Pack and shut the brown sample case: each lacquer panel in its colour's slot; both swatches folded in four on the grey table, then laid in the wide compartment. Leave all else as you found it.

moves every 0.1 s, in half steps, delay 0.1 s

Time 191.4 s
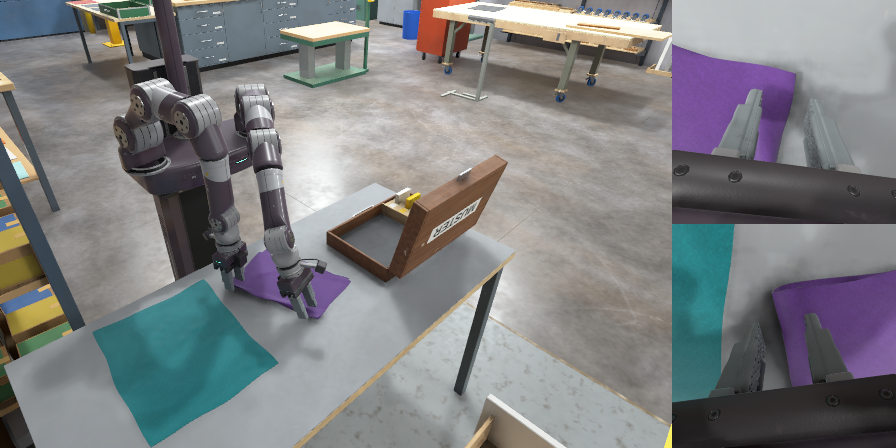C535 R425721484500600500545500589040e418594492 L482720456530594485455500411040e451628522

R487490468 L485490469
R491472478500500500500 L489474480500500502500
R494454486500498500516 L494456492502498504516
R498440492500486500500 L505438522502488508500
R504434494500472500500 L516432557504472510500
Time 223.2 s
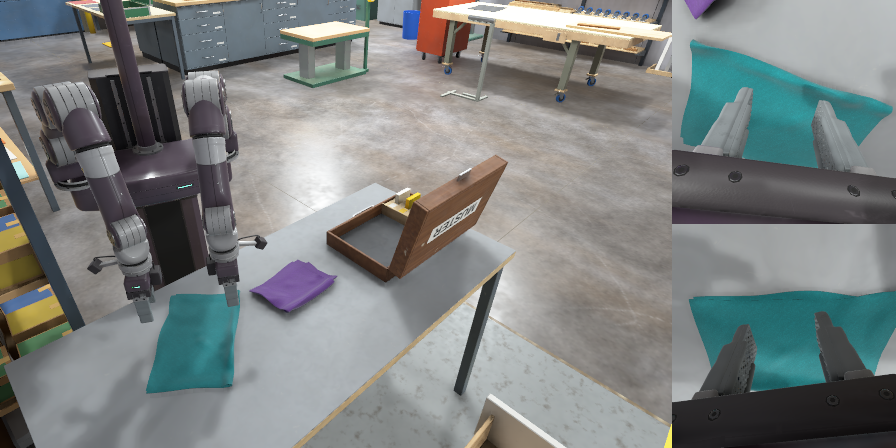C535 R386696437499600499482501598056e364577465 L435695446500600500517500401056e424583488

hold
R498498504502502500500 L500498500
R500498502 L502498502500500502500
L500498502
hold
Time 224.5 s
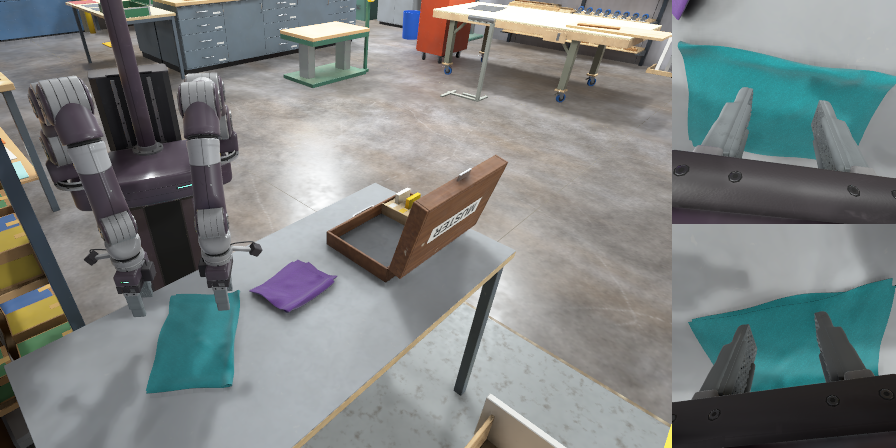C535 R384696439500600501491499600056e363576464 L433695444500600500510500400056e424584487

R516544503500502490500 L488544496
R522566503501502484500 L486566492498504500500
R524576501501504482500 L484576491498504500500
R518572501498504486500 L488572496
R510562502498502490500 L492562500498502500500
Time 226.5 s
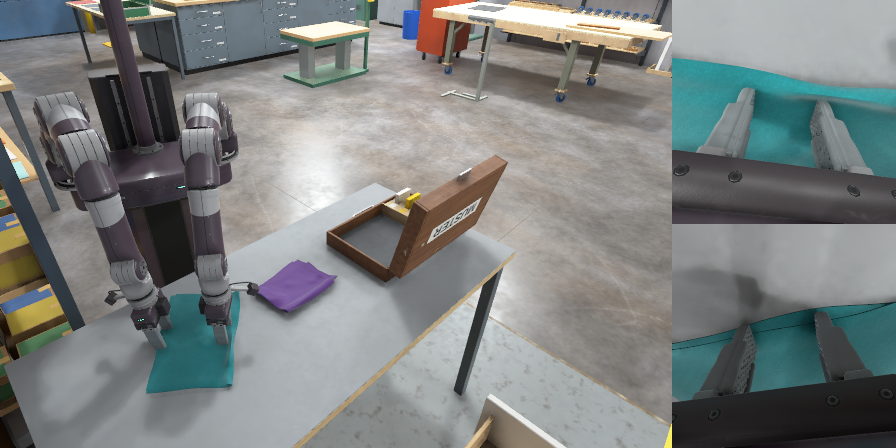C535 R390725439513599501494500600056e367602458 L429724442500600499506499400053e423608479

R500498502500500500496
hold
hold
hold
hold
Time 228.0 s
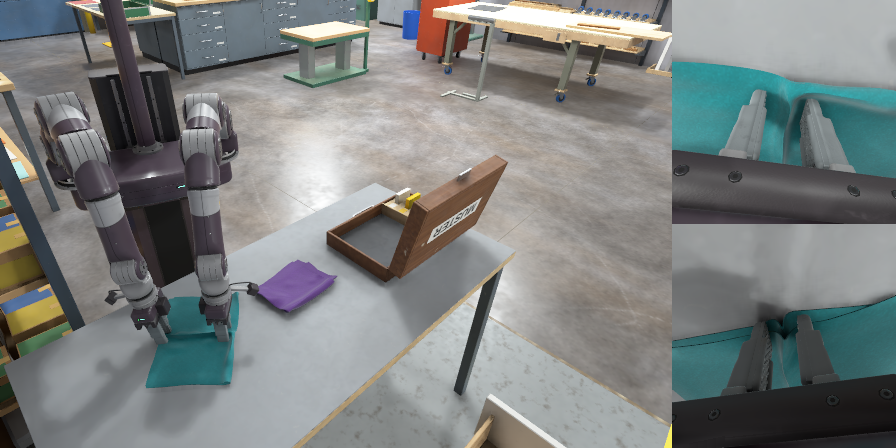C535 R390725439513599501494500600023e367602458 L429724442500600500506500400024e423608479

R500494500498500498490 L500492500500500500490
R498496500498500500492 L498494502500500500490
R498496502500500500493 L498496504500500500493
R500498504500500500500 L500498504500500500493
L500498502
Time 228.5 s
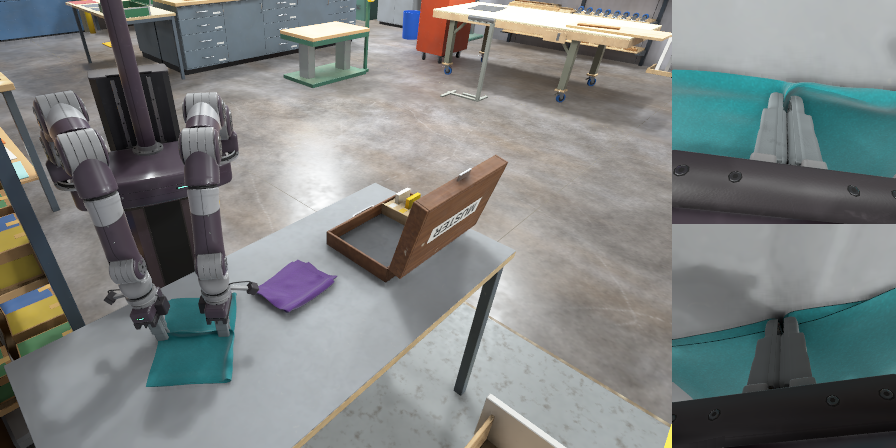C535 R390724439514599501494500600004e367602458 L429723442500600500506500400005e423607479

hold
hold
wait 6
R498498502500500500497 L500498502500500500497
L500496502
R498496502
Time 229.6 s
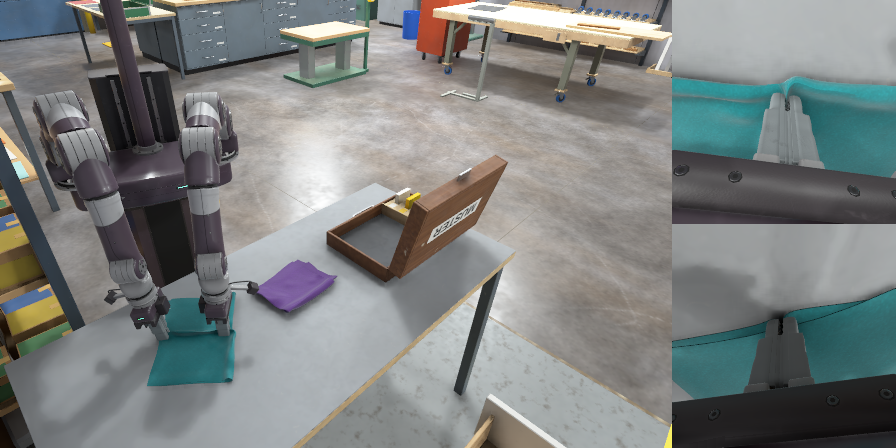C535 R390724439514599501494500600003e367601458 L429723441500600500506500400002e423607479

L500500502
hold
hold
hold
hold
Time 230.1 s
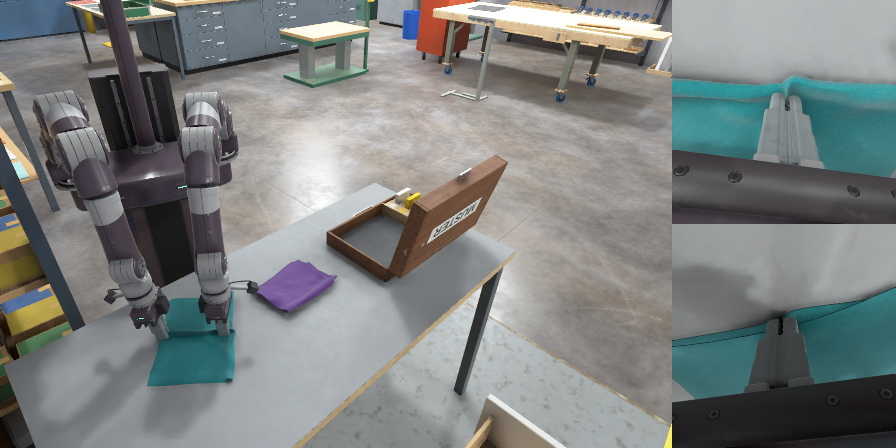C535 R390724439514599501494500600003e367601458 L429723441500600500506500400002e423607479

hold
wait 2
R500472502500500508500 L500472504
R498442504499498516500 L498442506500498500500
R494418512497492518500 L493418520500492500500
R489406522497486518500 L487406540500486500500
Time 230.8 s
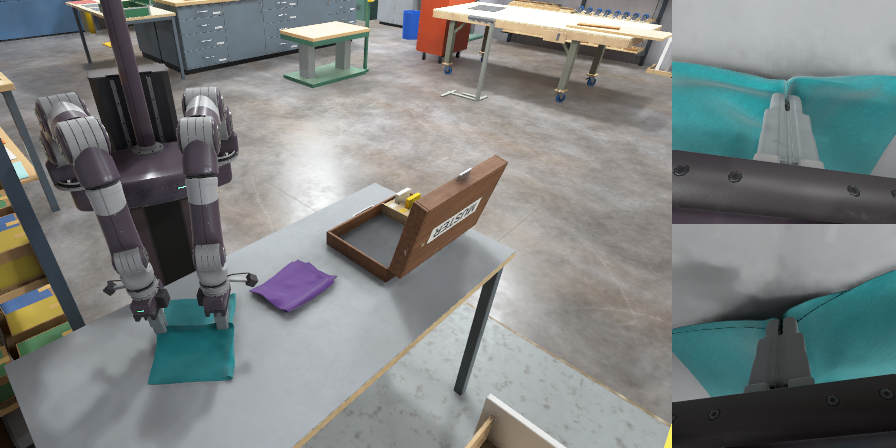C535 R390713440506600500491500600003e370590459 L429713443500600499509499400002e422597482

R485404529500478512500 L478402561500478500500
R483408535500470506500 L473408577502470500500
R481414539500466504500 L471412581502466500500
R483418537502468502500 L471418579504468500500
R487432532502472502500 L476432567504474500500
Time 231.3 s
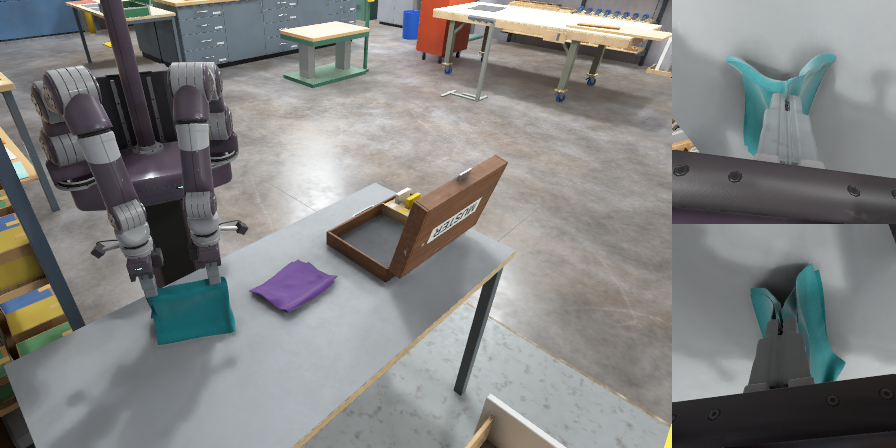C535 R386689449500600499466501594003e364569471 L422688462501600499534498406002e417571498

R489450524500480502500 L480450549502480500500
R494472514500488502500 L489472526502488500500
L496490510
hold
hold
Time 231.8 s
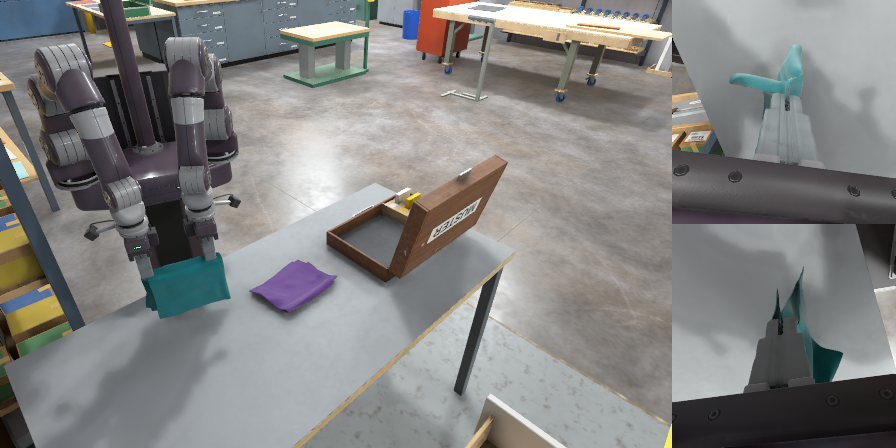C535 R384683452500600500457500590002e361564476 L420682468501600500543500410002e415565504

L500498502
hold
R498496504
hold
hold
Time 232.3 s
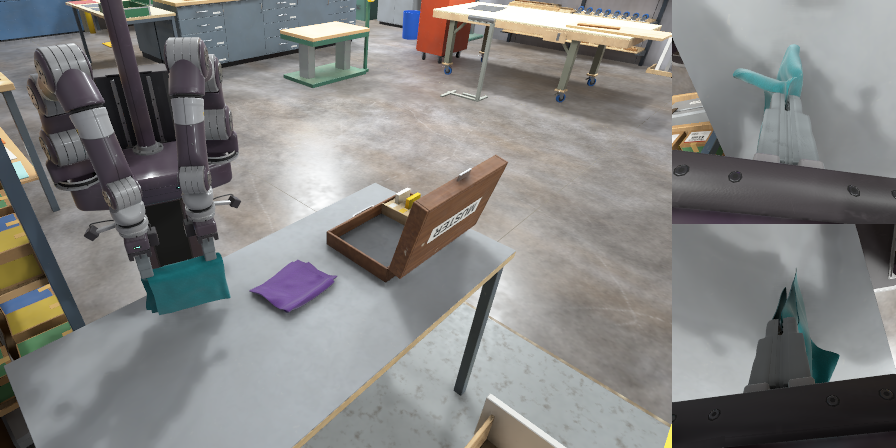C535 R384682452500600500457500590002e361563476 L420682468501600500543500410002e415565504

hold
hold
hold
hold
hold
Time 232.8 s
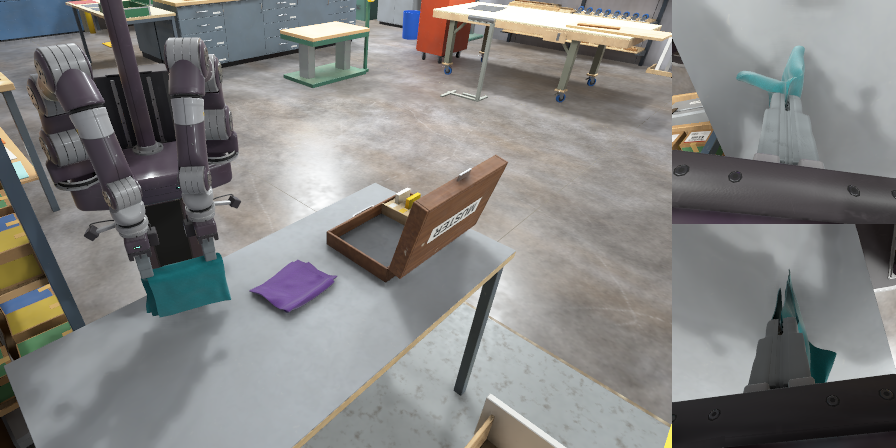C535 R384682452500600500457500590002e361563476 L420682468501600500543499410002e415565504

hold
hold
hold
hold
hold
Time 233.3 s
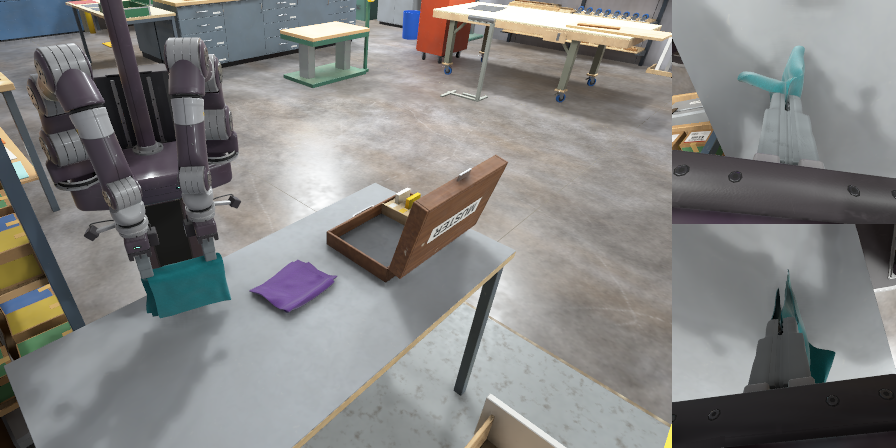C535 R384682452500600500457500590002e361563476 L420682468501600500543499410002e415565504

hold
hold
hold
hold
hold
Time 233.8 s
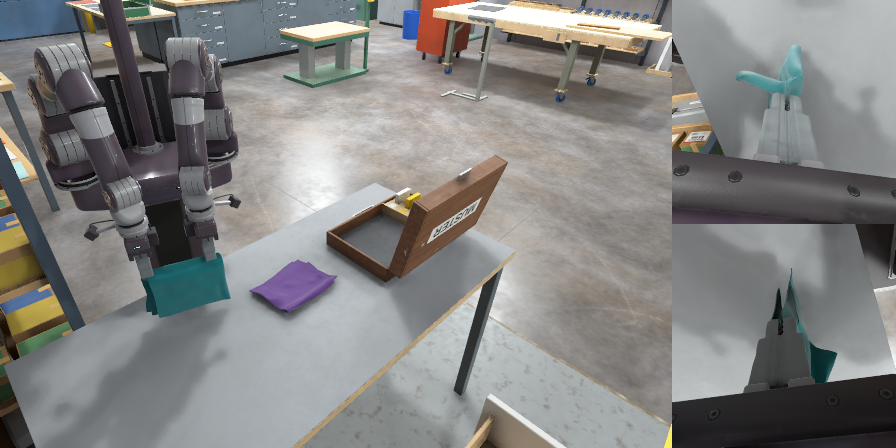C535 R384682452500600500457500590002e361563476 L420682468501600500543500410002e415565504

hold
hold
hold
hold
hold
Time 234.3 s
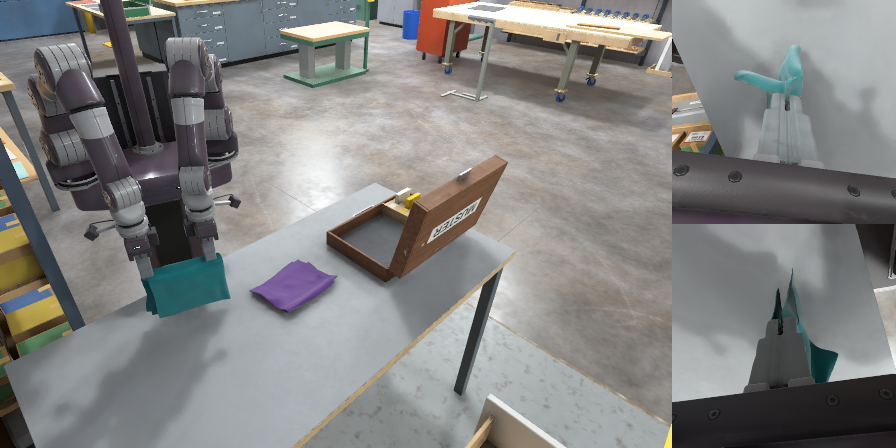C535 R384682452500600500457500590002e361563476 L420682468501600500543500410002e415565504

hold
hold
hold
hold
hold
hold
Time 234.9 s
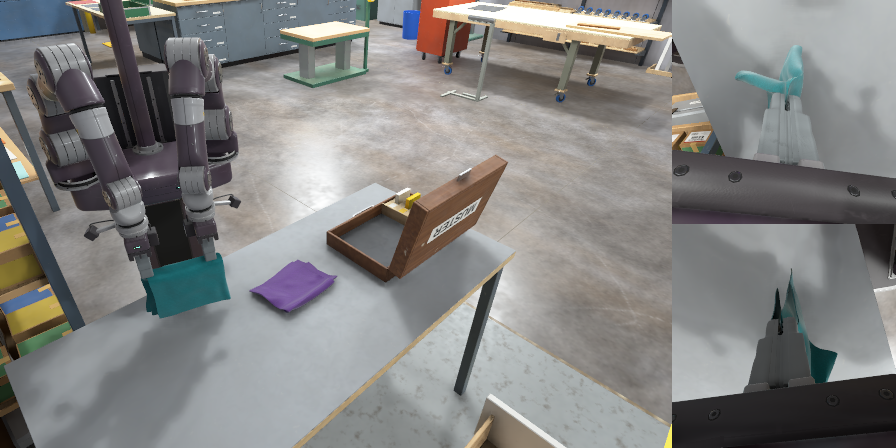C535 R384682452500600500457500590002e361563476 L420682468501600500543500410002e415565504

hold
R504526492 L504526492
R509552478500500498500 L511552478
R517564459498500498500 L519564459498500500500
R526562443496502498500 L526562445496500500500
R532558433496502498500 L532556435494500498500
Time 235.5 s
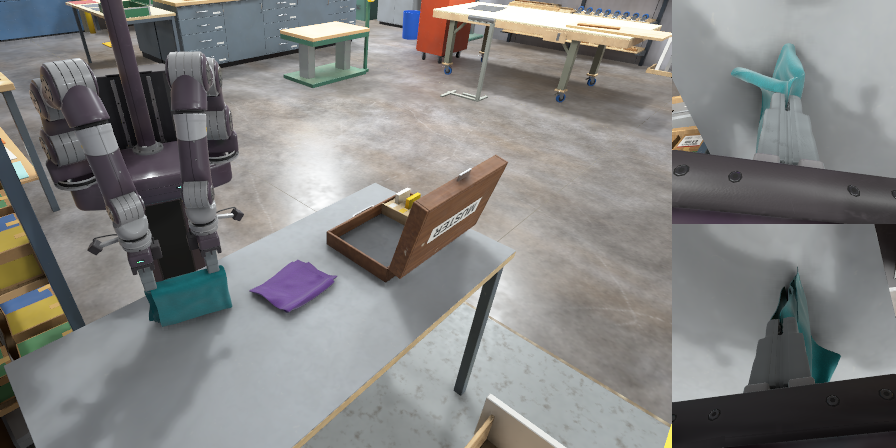C535 R387694445500600500457500590002e367575467 L423693462500600500543500409002e419576494

R535554429494500496500 L534552431
R530556431492500496500 L532556431492500498500
R530560431492500496500 L530562433492500496500
R530562433492500498500 L532564433492500496500
R530562435492500498500 L532562435
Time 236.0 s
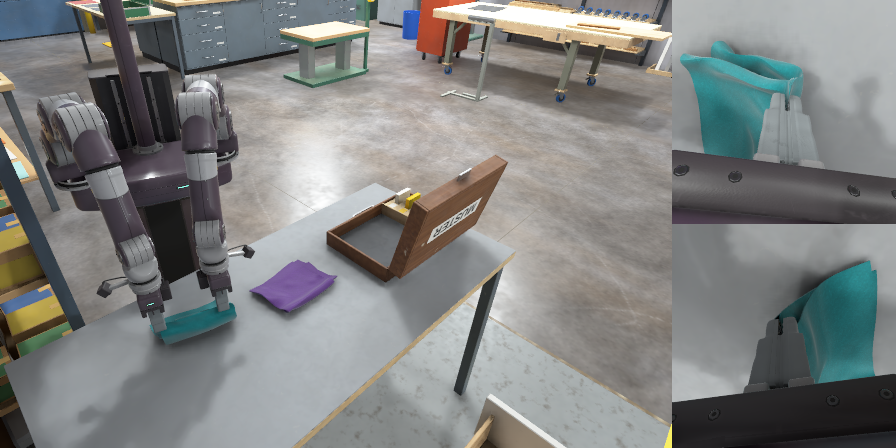C535 R396710427502600496458504591002e372595456 L431709443502600496542496409002e424596483

R528554441 L528554443494500498500
R524540449494500496538 L524542451492500498538
R517522459 L519522459
R515506465 L517506465
R515494469 L515496469
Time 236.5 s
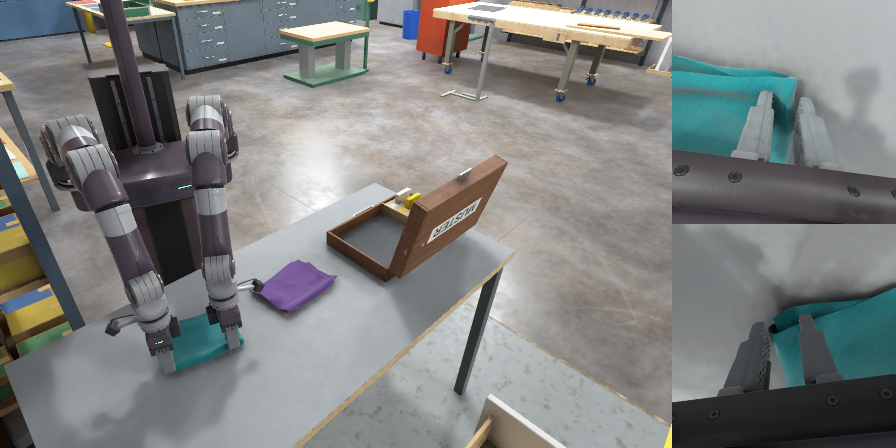C535 R403721413504600493458508590040e373610451 L438720429503600493542492410040e427611478

R513486472 L515488471
R509468480500500500500 L511468480500500500500
R502446494502500502525 L502446496502500500526
R489422518506500502500 L493420518504500502500
R477410537508500504500 L487408542508500504500
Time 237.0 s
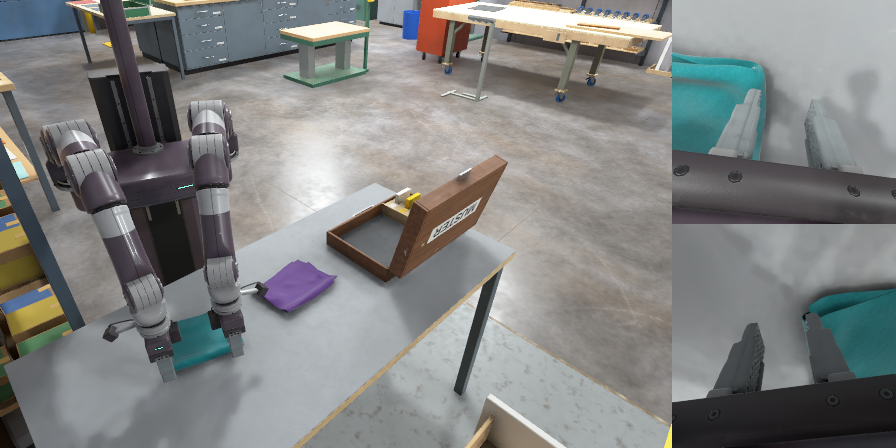C535 R405713407503600494458507590061e372603451 L441712424503600494542493410066e427605479

R470420543508500504500 L484420549510500504500
R473444541510500504500 L484446545510500504500
R483472525 L491472528508500502500
hold
hold
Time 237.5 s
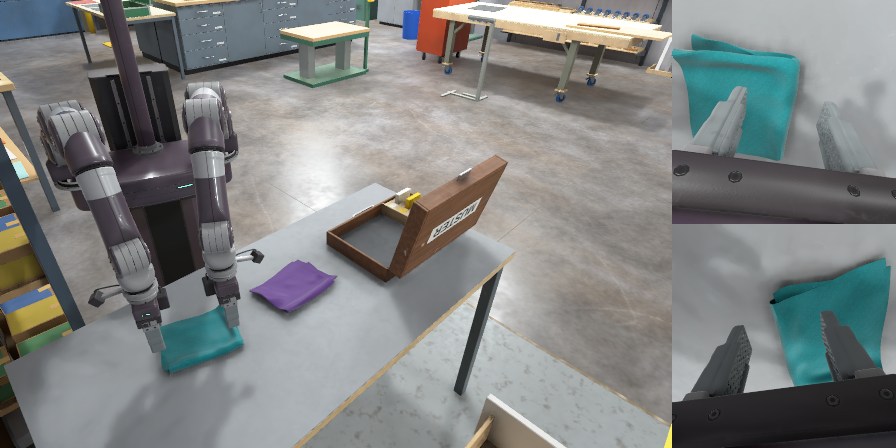C535 R399698416501600500458501591065e369590455 L438697434500600500542500409066e426592483

hold
hold
R502516500500502498497 L498516496498500500496
R506538494500502496500 L496538488496502498500
R510558490500504492500 L497558480496504498500
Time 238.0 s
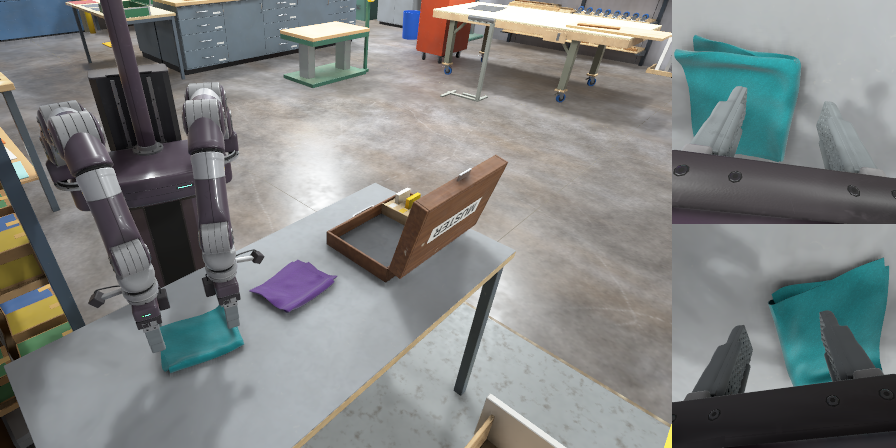C535 R400701416502600500459500591062e370594453 L438700433500600499542499409062e426596482

R510568488498504490500 L499568478496506498500
R506566492498504494500 L499566484
R504556498498502496500 L498556490496502500500
R502546500 L498546496
R500536502 L500536500
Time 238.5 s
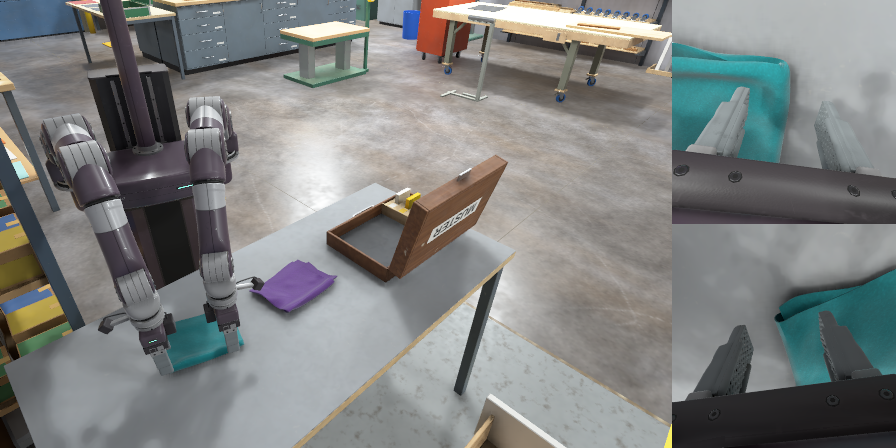C535 R402718413507600500461502592062e371608450 L437717428501600497539497408062e426611478

R500520502 L500520502
R500506500 L500506502
hold
hold
hold
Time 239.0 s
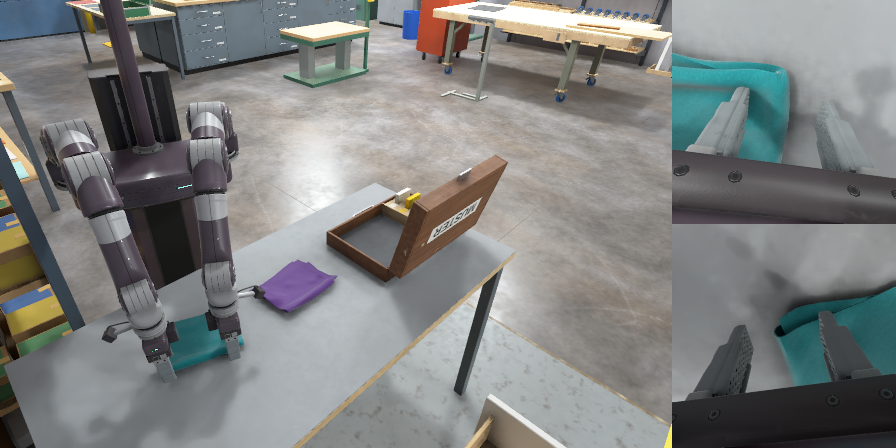C535 R402722413507600500461503592062e371611450 L437721428501600497539497408062e426613477

R500502502 L498502502
R500508502 L498508502
R498510502 L500510502
R498508502 L500508502
R500508502 L500508502
R500510502 L500510502
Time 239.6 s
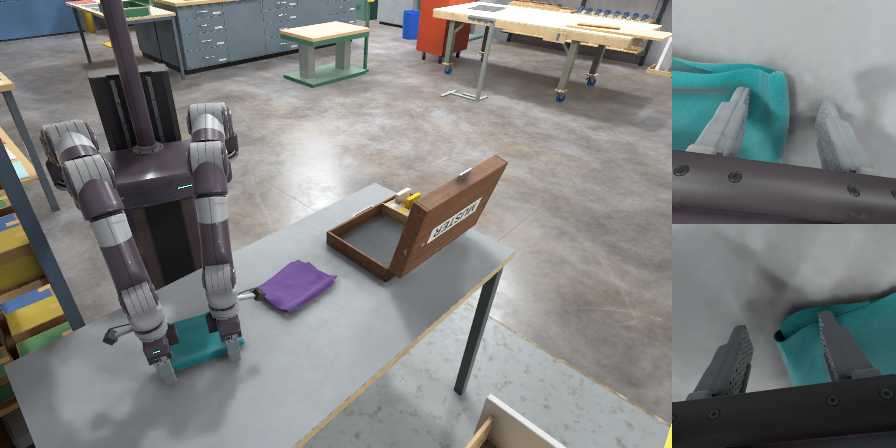C535 R402724413507600500461503592062e372613449 L437723428501600497539497408062e426616477

R500510502 L500510502
R500498500 L500498502
R500498502
L500500500
hold
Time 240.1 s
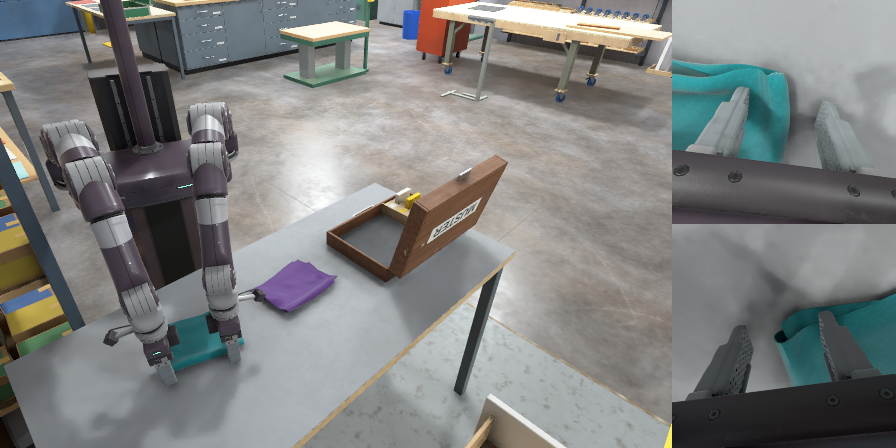C535 R402725413507600500461503592063e372613449 L437723428501600497539497408062e427616477

hold
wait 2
R498502502 L500502502
R498506502 L500506502
hold
R500508502500502498460 L500508502500500498460
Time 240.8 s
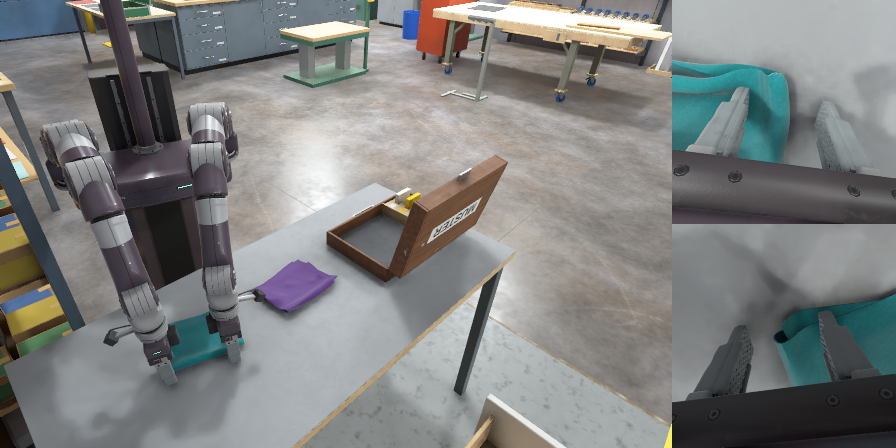C535 R402725413507600500461503592062e372614449 L437723428501600497539497408062e427616477

R500508502500502498460 L500508500500500498460
R500508500498500500460 L500508500498502500460
R500508498498500500490 L500508498498500500490
R500506500498500500492 L500506502498500500494
R500500500498500500493 L500500502498500500494
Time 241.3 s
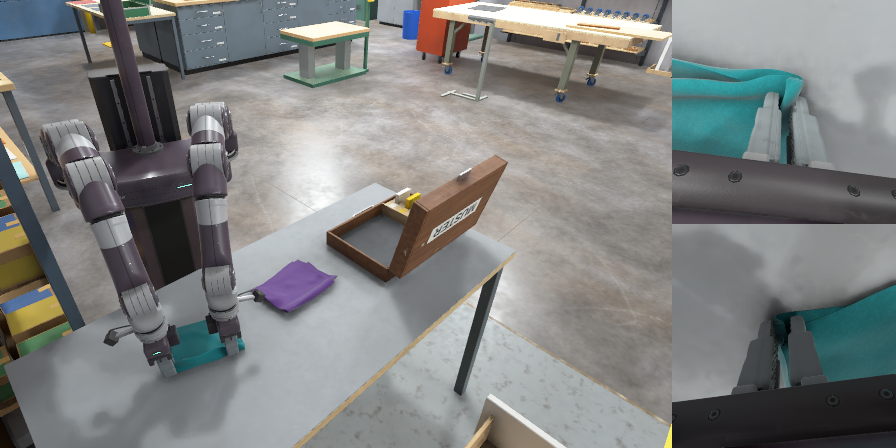C535 R402725413508600500462503592006e371614449 L437724428501600497539497408013e426617477

R498494502500500500495 L500496502500500500495
R498494502 L500494504
hold
hold
L498498502500500500490
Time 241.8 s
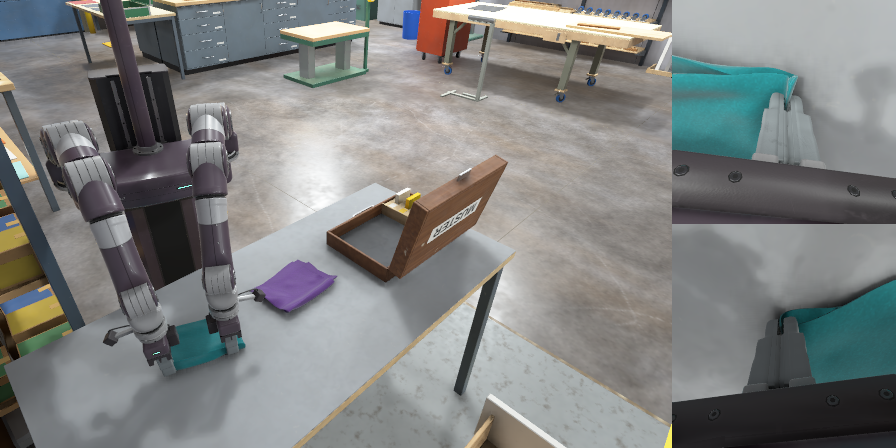C535 R402724413508600500462503592003e371613449 L437723428501600497539497408003e426615477

hold
hold
L500498502
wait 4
R500498500
hold
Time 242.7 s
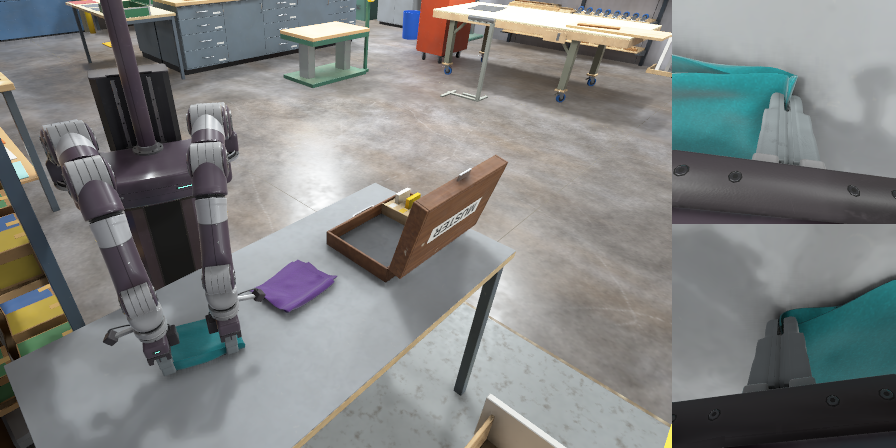C535 R402724413507600500462503592003e371613449 L437723428501600497539497408003e426616477

hold
hold
R500474504500500504500 L498474504
R498448508500498508500 L496448508502500500500
R495426526500498510500 L493426524504500502500
R490416544500498510500 L488416544506498502500
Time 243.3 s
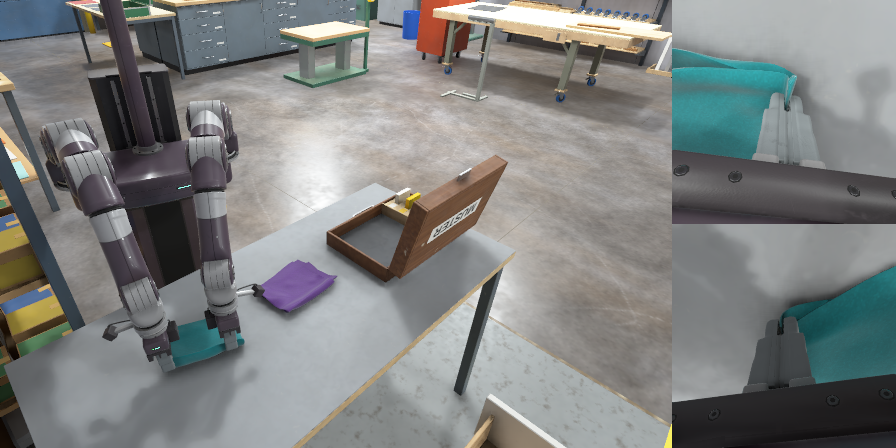C535 R402717414504600500461502592003e372604452 L437716429501600497539497408003e426606479

R486414564 L484414563
R481420577502496504500 L479420577502498500500
R479424581 L477424583502498500500
R479426581 L477426585
R479426583502498500500 L479426583504498500500
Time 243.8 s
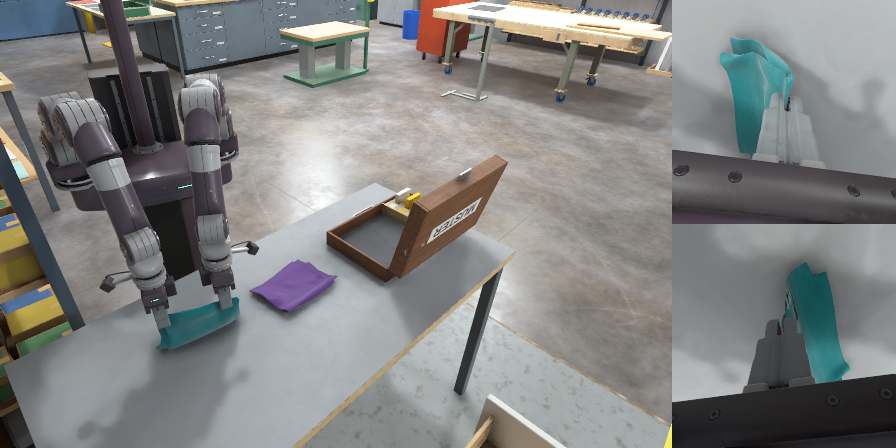C535 R398696432500600499459502591003e370579465 L432694447501600498540498409003e423579491

R479426583 L479426583
R479428581504498502500 L479426583502498502500
R481430577504496502500 L479430579
R484442565 L482444565502498500500
R486458548 L486458548
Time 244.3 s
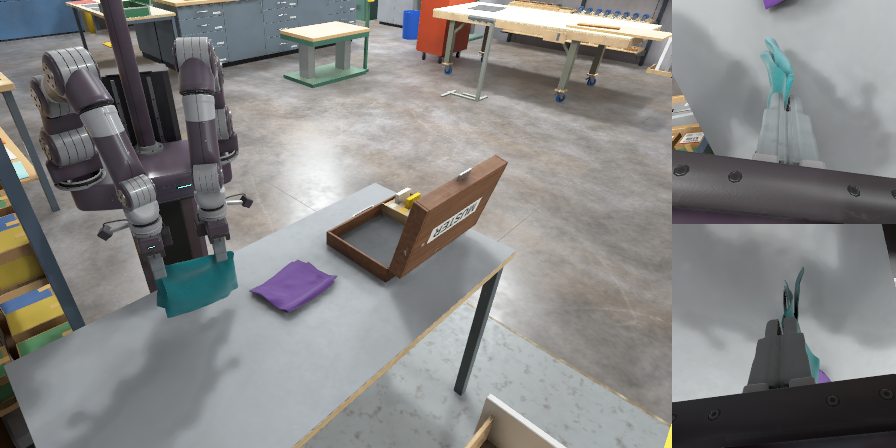C535 R393677452500600499457501590003e362561481 L427676468500600498542498409003e419560510

R493478526 L493476524
R498492508
hold
hold
hold
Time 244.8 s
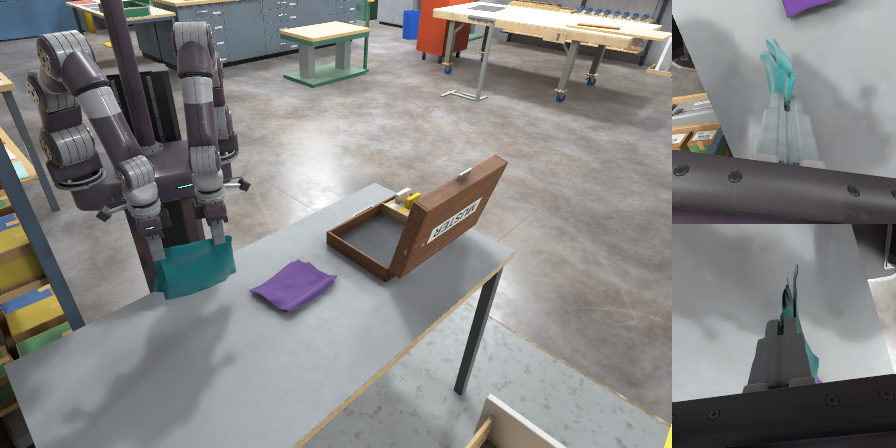C535 R392673457500600500457500590003e360559483 L426672473500600499542499409003e418558513

L498498504
R498498504
R498498504
hold
hold
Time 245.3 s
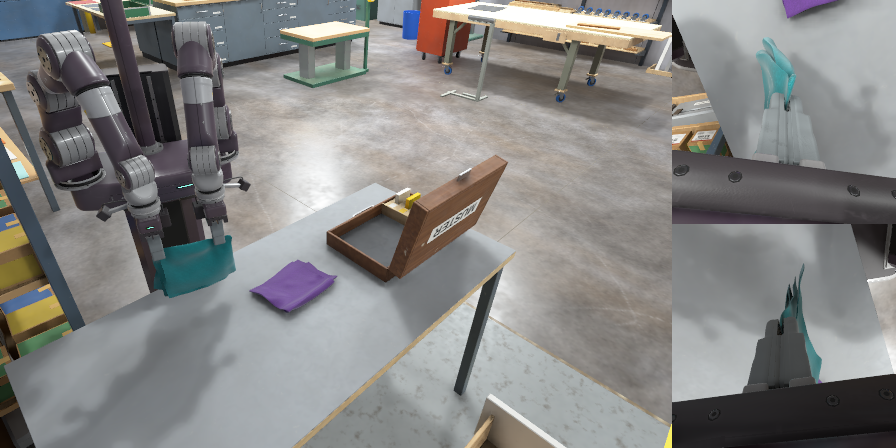C535 R392673457500600500457500590003e360559483 L426672473500600499542499409003e418558513

hold
hold
hold
hold
hold
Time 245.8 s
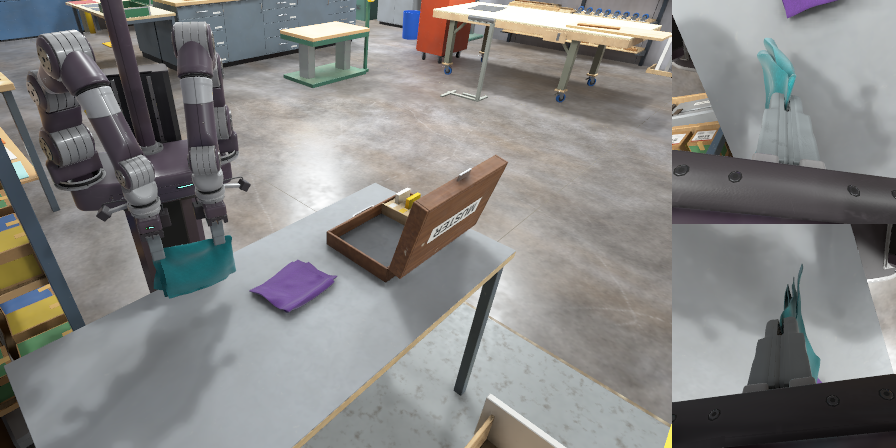C535 R392672457500600500457500590003e360559483 L426672473500600499542499409003e418558513

hold
hold
hold
hold
hold
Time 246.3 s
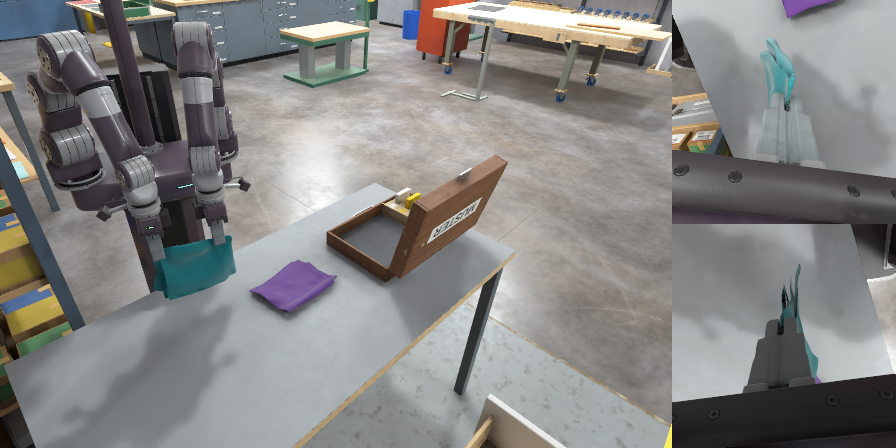C535 R392673457500600500457500590003e360559483 L426672473500600499542499409003e418558513

hold
hold
hold
hold
B499504501
